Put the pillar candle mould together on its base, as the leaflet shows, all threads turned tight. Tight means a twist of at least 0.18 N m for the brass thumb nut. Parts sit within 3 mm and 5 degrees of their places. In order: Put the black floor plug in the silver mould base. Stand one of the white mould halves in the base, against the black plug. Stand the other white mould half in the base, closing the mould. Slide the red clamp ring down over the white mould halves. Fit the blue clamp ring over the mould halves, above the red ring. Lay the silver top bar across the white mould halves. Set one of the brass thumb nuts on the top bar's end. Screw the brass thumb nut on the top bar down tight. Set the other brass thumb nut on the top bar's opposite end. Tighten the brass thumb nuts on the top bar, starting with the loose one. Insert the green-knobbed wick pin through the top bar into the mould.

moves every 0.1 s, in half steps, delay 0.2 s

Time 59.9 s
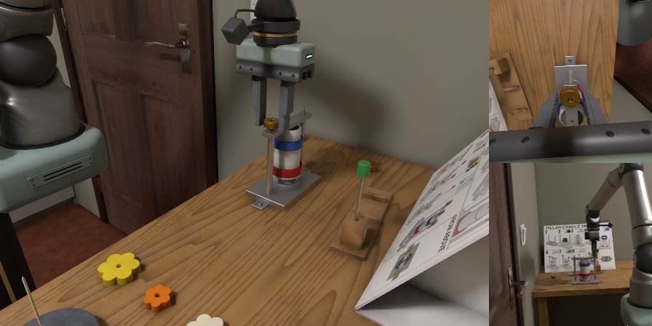C526 R515549386500600500414500550034e438445401

R500500502500390500500
R500500500500406500482
R500502500500484500500
R500502500500566500500
R500502500500604500500e505496517
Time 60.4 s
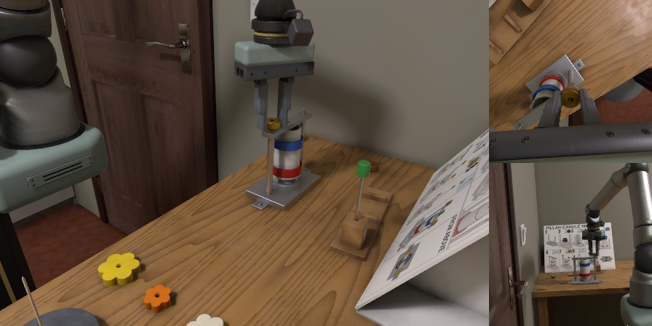C526 R515549386500600500407500464025e436447395

R500502500500610500500
R500502500500610500500
R500502500500610500500
R500502500500608500500
R500500500500610500500
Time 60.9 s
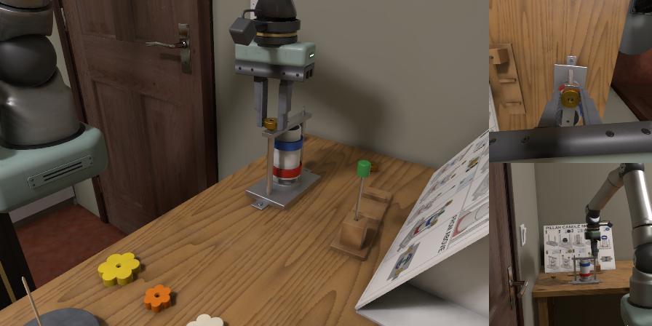C526 R515549386500600500417500556025e438445400

R500500500500608500500
R500500498500608500500
R500500498500608500500e504500514
R500500498500610500500
R500500498500610500500
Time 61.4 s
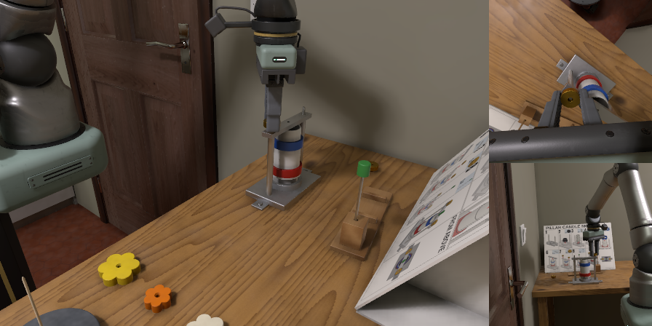C526 R515549386500600500507500600025e440445407

R500500498500608500500
R500500498500608500500
R500500498500608500500
R500500498500610500500
R500500498500610500500
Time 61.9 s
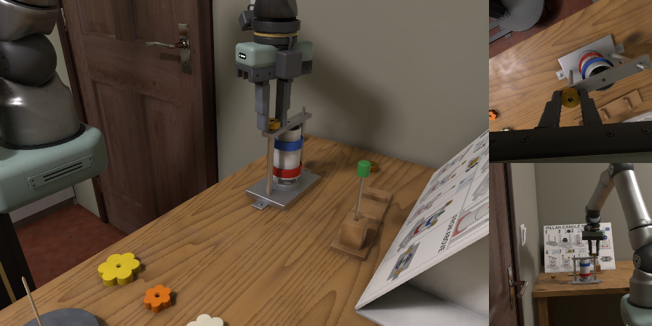C526 R515549386500600500590500544025e441445412

R500500498500608500500e506500513
R500500498500608500500
R500500498500608500500
R500500498500608500500
R500500498500610500500
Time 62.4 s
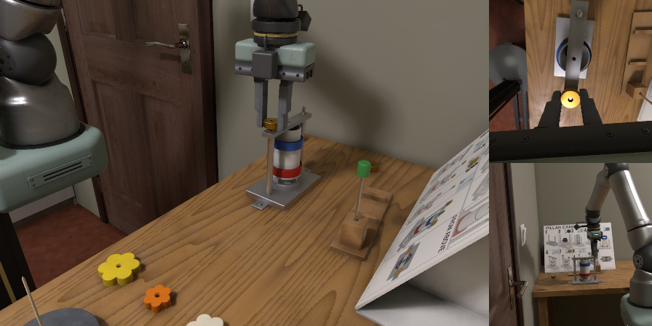C526 R515549386500600500583500444025e443445417

R500500498500602500500
R500500498500562500500
hold
hold
R500500498500500500500
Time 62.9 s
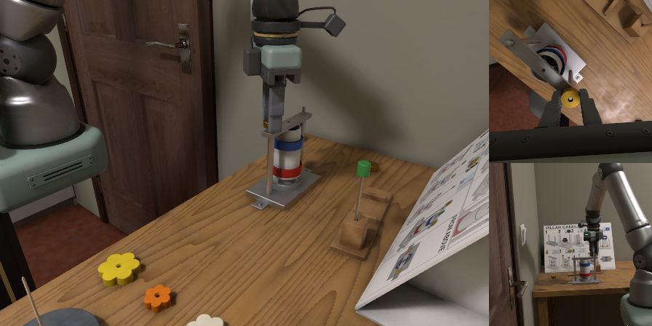C526 R515549386500600500518500402025e445446423

hold
R500500498500492500510
R500500498500452500509e494498485
R500500500500412500500
R500500500500394500500
R500500502500390500500
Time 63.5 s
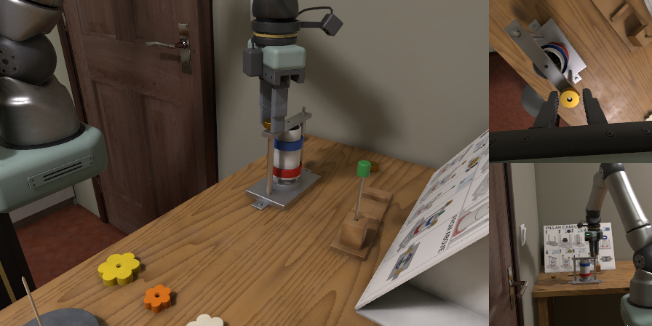C526 R515549385500600500541500409034e445446421

R500500500500392500500
R500500500500392500500
R500500500500392500500e490498475
R500500500500392500500
R500500500500390500500
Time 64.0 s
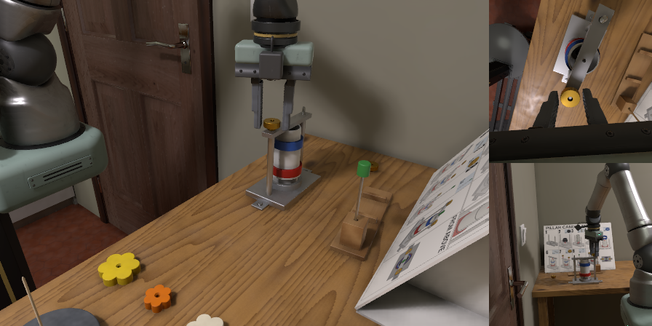C526 R515549386500600500599500490034e443445416

R500500502500390500500
R500500500500392500500
R500500500500392500500
R500500500500392500500
R500500500500392500500e492500475
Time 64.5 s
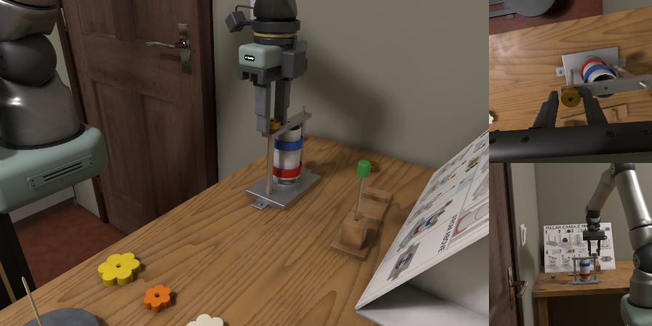C526 R515549386500600500550500586034e441445409

R500500500500392500500
R500500500500390500500
R500500502500390500500
R500500500500392500500
R500500498500392500500
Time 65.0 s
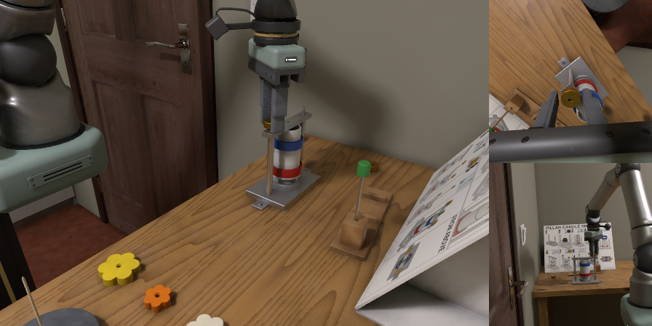C526 R515549386500600500459500591034e439445404

R500500500500392500500e492504473
R500500500500392500500
R500500500500406500482
R500500502500484500500
R500500500500566500500
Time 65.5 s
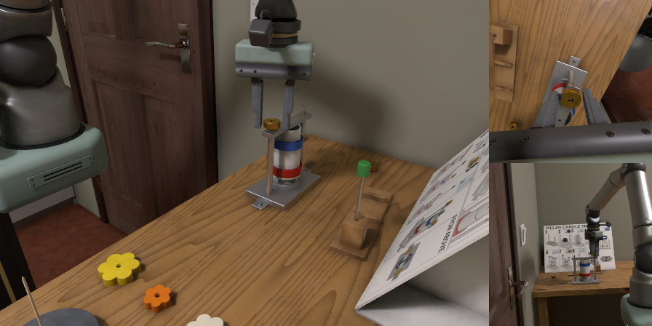C526 R515549385500600500401500513034e437446398

R500500500500602500500
R500500500500610500500
R500500500500610500500
R500500500500608500500e504498516
R500500500500608500500
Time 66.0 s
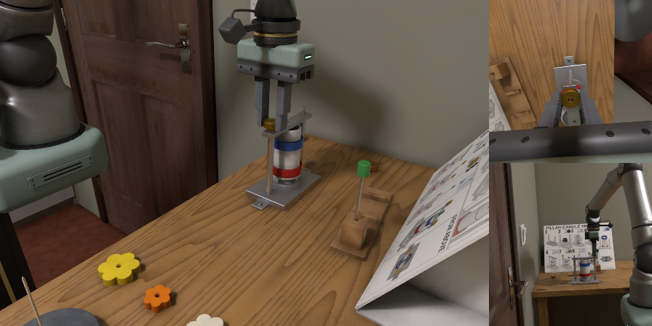C526 R515549386500600500439500579026e439445403

R502500500500610500500
R502500500500608500500
R502500498500608500500
R502500498500610500500
R502500498500610500500
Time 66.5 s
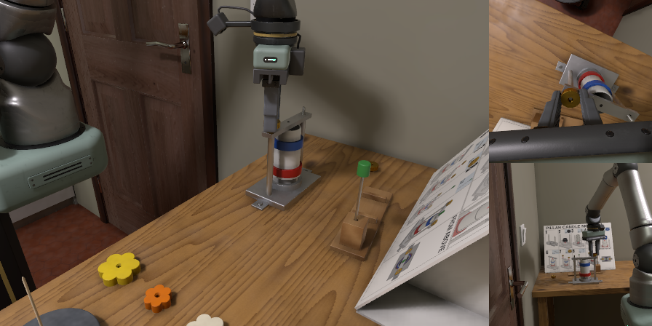C526 R515549386500600500527500596026e440445407

R502500498500608500500e504500516
R502500498500608500500
R500500498500608500500
R500500498498608500500
R500500498498610500500
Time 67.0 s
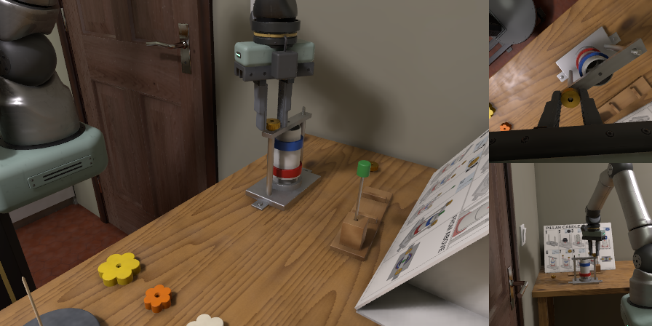C526 R515549386500600500597500524026e442445413

R500500498500610500500
R500500498500608500500e506502513
R500500498500608500500
R500500498500608500500
R500500498500594500510
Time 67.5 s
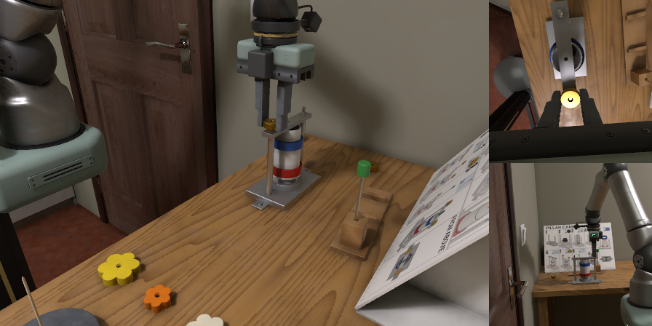C526 R515549386500600500570500428026e444445418

R500500498500516500508
R500500498500434500500
R500500500500398500500
R500500502500390500500
R500500500500390500500
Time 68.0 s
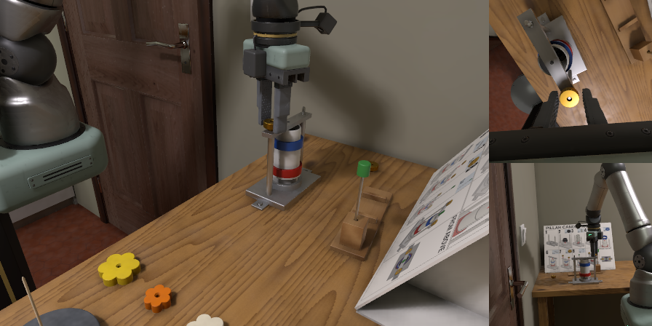C526 R515549386501600500567500426034e444445419

R500500500500390500500e492498475
R500500500500392500500
R500500500500392500500
R500500502498392500500
R500498500500392500500
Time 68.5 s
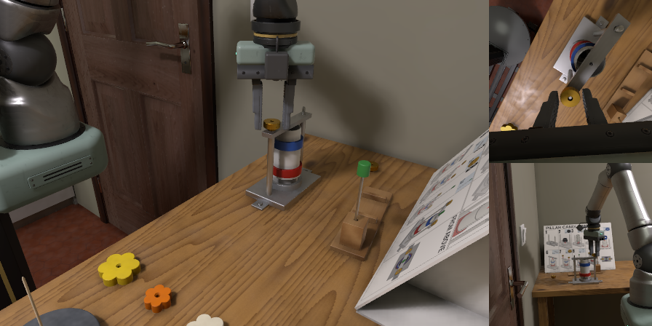C526 R515549385500600500599500511034e442445414

R500500500500392500500
R500500500500392500500e492500475
R498500500500392500500
R500500498500392500500
R500500500500390500500
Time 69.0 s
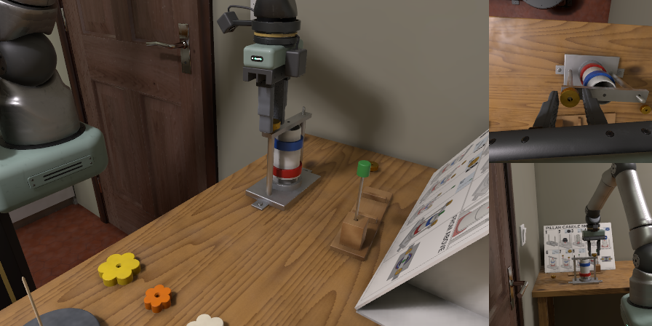C526 R515549386501600500531500595034e440445408

R500500500500392500500
R500500500500392500500
R500500502500390500500
R500500500498392500500e492504473
R500502500500392500500
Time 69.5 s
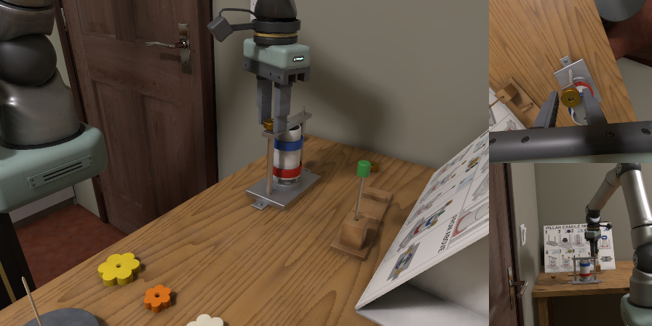C526 R515549386500600500433500574034e439445403

R500502498500392500500
R500500500500398500500
R500498502500438500500
R500500500500480500500
hold
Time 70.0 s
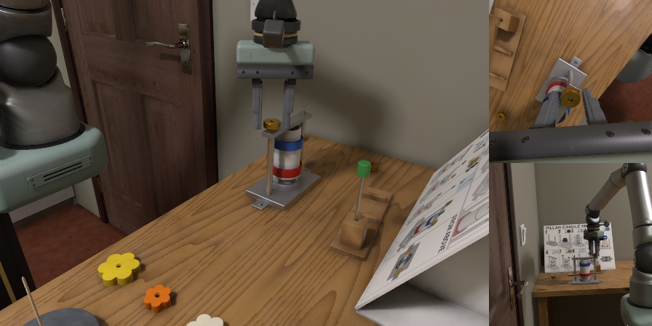C526 R515549386500600500400500497034e437446397

hold
R500500500500546500482
R500500500500594500500
R500500502500608500500
R500500500500608500500
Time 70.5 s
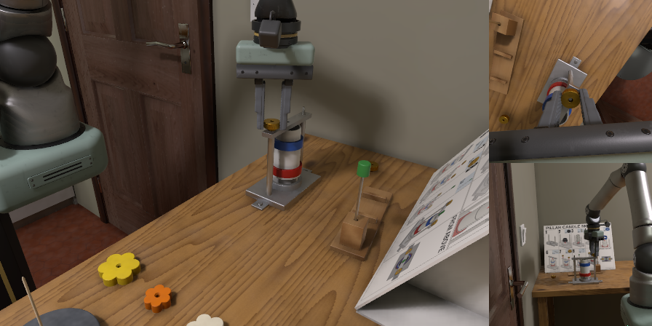C526 R515549386500600500404500528025e438446399

R500498500500608500500
R502498500500610500500e505498517
R502498500500610500500
R502498500500608500500
R502498500500608500500
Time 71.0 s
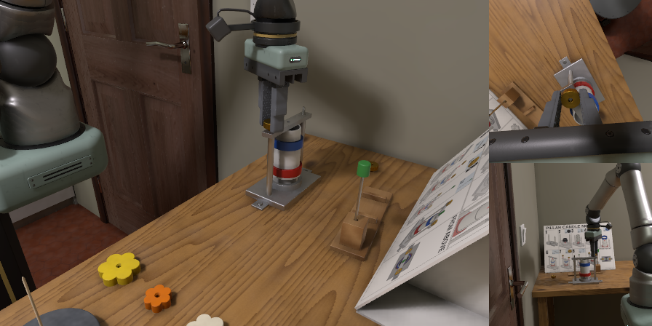C526 R515549386500600500466500594025e439445404

R502498500500610500500
R502498498500610500500
R502498498500608500500e504500514
R502498498500608500500
R502498498500608500500
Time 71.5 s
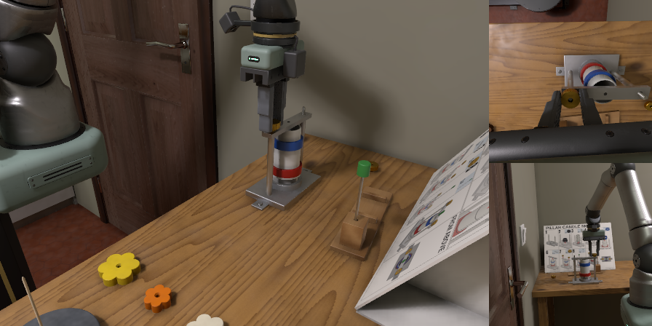C526 R515549386500600500564500577025e441445410

R502498498500610500500
R501498496498610500500
R499498496498608500500
R499498496500608500500
R499498496500610500500e506500515
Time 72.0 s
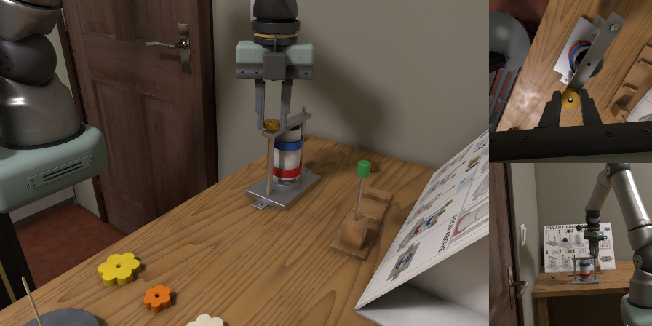C526 R515549386500600500596500473025e443445416

R499498496500608500500
R499498496500608500500
R498498498500594500510
R498498498500518500509
R500498498500434502500
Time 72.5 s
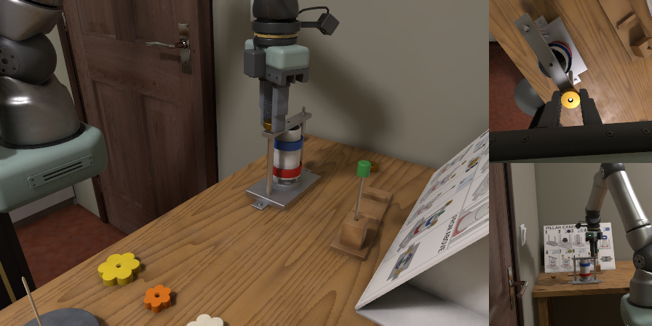C526 R515549386501600500536500407025e445445421

R500500500498396502500
R500502500500390500500e488496474
R500500500500392500500
R500500498500392500500
R500500502500392500500
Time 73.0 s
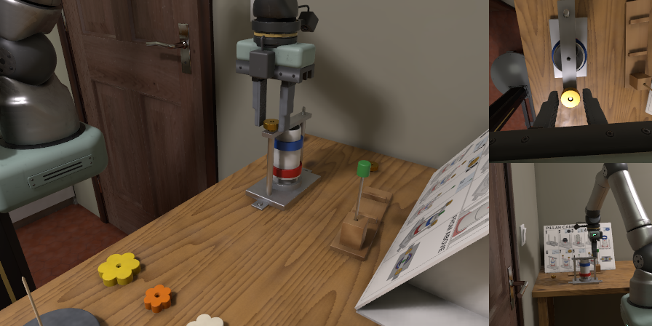C526 R515549386500600500587500450034e444445418

R500500500500392500500
R500500500500392500500
R500500500500392500500
R500500500500390500500
R500500500500390500500e492500475
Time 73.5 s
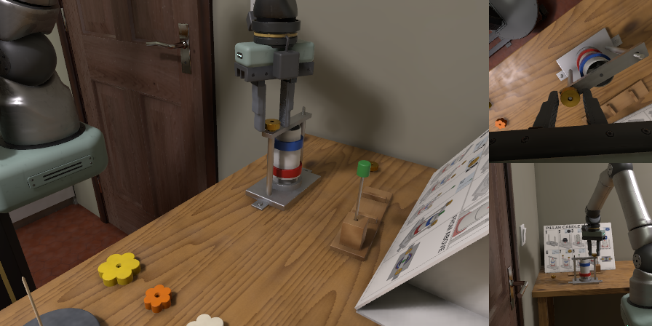C526 R515549386500600500587500550034e442445413

R500500500500392500500
R500500500500392500500
R500500500500392500500
R500500500500392500500
R500500500500390500500
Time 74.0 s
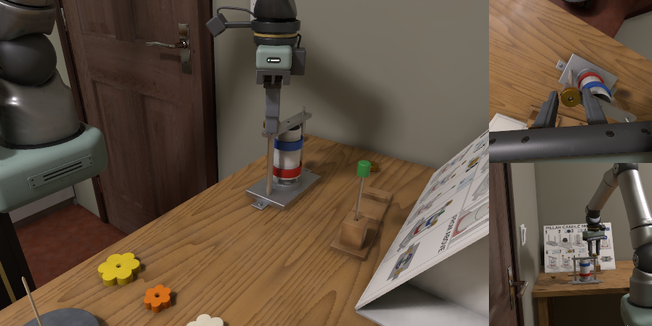C526 R515549386501600500500500600034e440445407

R500500500500392500500e492504475
R500500500498392500500
R500500500498392500500
R500500502500392500500
R500500498500408500482
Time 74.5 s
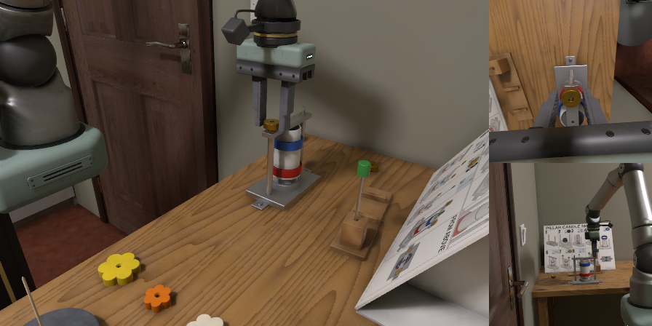C526 R515549386500600500409500541034e438446400

R500500498500484500500
R500500502500566500500e503498508
R500500502500602500500
R500500500500610500500
R500500500500610500500
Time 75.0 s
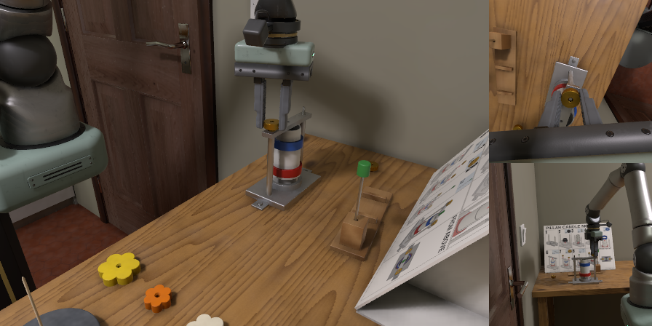C526 R515549385500600500407500537025e437446399

R502500500500608500500
R502500500500608500500
R502500500500610500500
R502500500500608500500
R502500500500608500500e504500516
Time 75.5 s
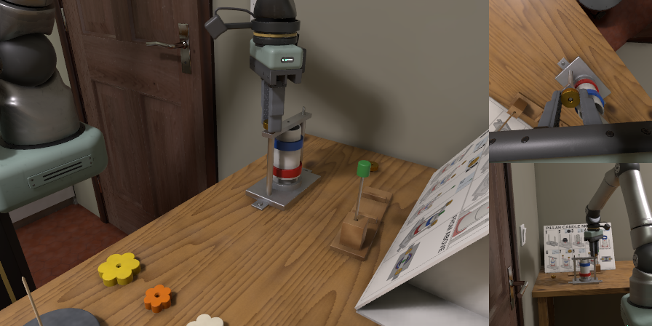C526 R515549386500600500486500599025e439445405

R502500498500608500500
R502500498500608500500
R502500498500610500500
R502500498498610500500
R502500498498608500500
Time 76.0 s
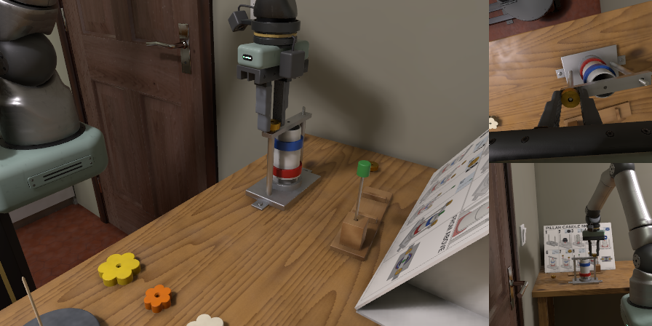C526 R515549386500600500579500562025e441445411

R501500496498608500500e504500516
R499498496500610500500
R499498496500610500500
R499498496498608500500
R499498496498608500500
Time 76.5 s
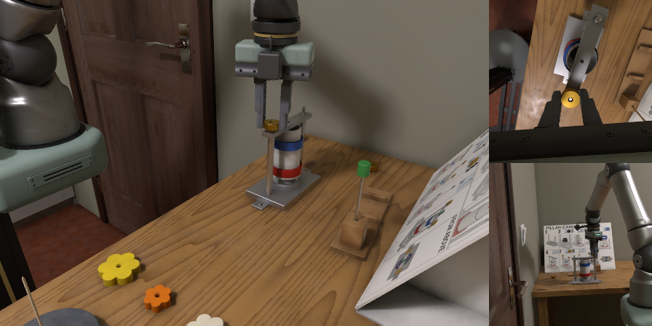C526 R515549386500600501588500453025e443445417

R499498496498610500500
R498498498500602500500
R498498498500562500500e501500508
hold
hold
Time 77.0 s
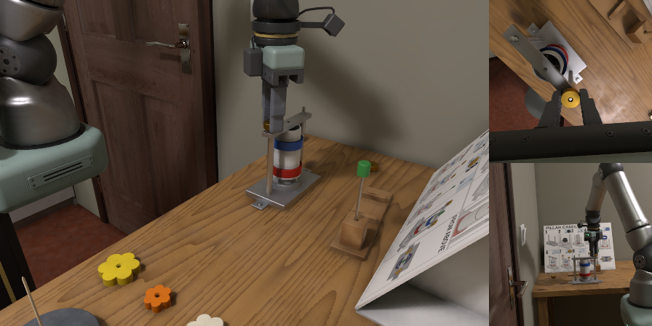C526 R515549386501600500521500402025e445446422

R498498498498500500500
hold
hold
R498498498500452502510
R498498498500406502509
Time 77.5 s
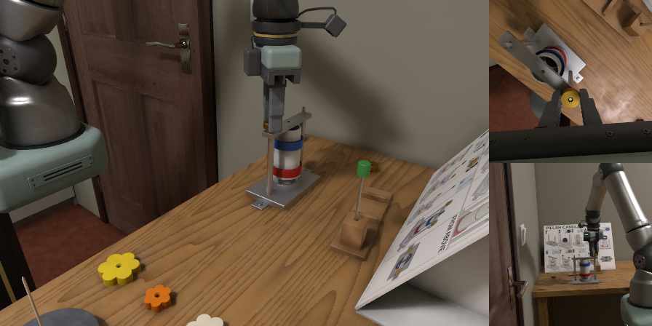C526 R515549386501600500517500401025e445446422

R498498498500390500500
R500500500500390500500
R500502500500392500500
R500500500500392500500
R500500500500392500500e490498475
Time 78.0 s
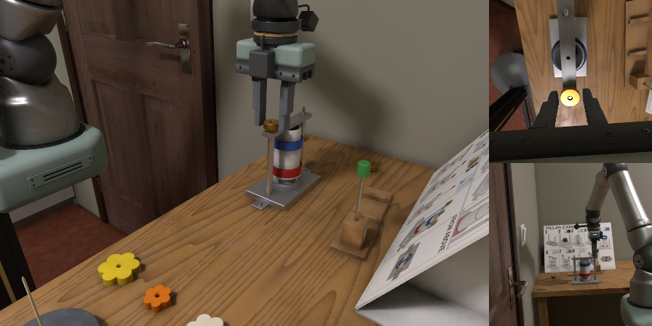C526 R515549386500600500587500450034e444445418

R500500500500390500500
R500500500500392500500
R500500502500392500500
R500500500500390500500
R500500500500392500500
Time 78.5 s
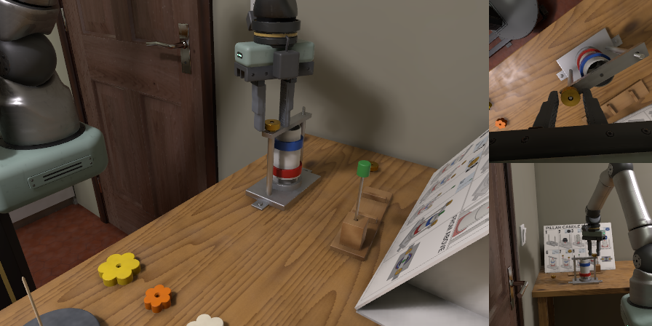C526 R515549386500600500581500559034e441445411

R500500500500392500500e492500475
R500500500500390500500
R500500498500392500500
R500500502500392500500
R500500500500392500500
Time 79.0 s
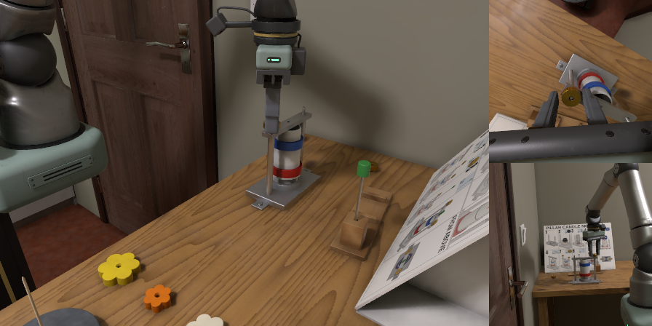C526 R515549386500600500489500599034e439445406

R500500500500392500500
R500500500500392500500
R500500500500392500500e492504473
R500500500500392500500
R500500500500406500482
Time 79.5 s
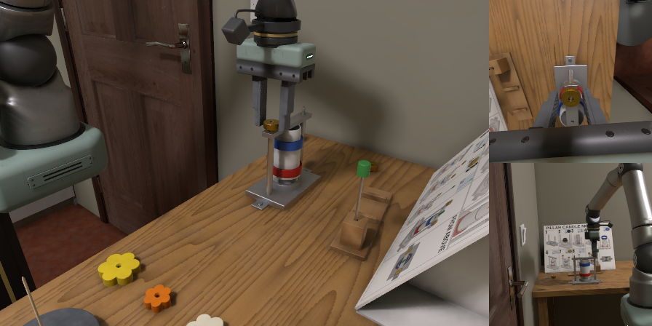C526 R515549386500600500409500541034e438446400

R500500500500484500500
R500500500500566500500
R500500500500602500500
R500500500500610500500
R500500500498610500500
